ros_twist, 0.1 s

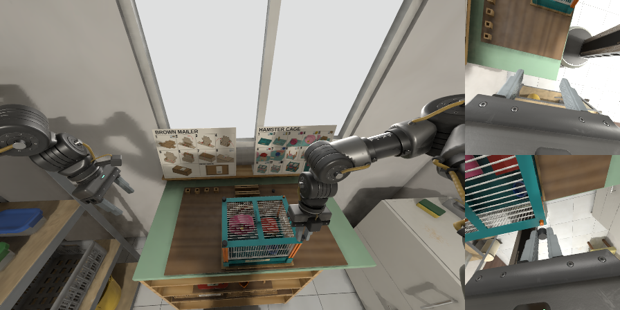R 363 -246 1089, -21 -1 -98, 0 -100 1, 17. L 459 326 1191, 0 -31 -95, -100 0 0, 70. Base. Camera 137 -5 1621, 78 -4 -63, -6 -100 0

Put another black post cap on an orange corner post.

right_twist: {linear: {x: 0.013, y: 0.000, z: -0.012}, angular: {x: 0.00, y: 0.00, z: 0.00}}
right_gripper: {position: 0.000}
left_twist: {linear: {x: 0.000, y: 0.000, z: 0.000}, angular: {x: 0.00, y: 0.00, z: 0.00}}
left_gripper: {position: 0.070}
cmd_vel: {linear: {x: 0.000, y: 0.000}, angular: {z: 0.00}}
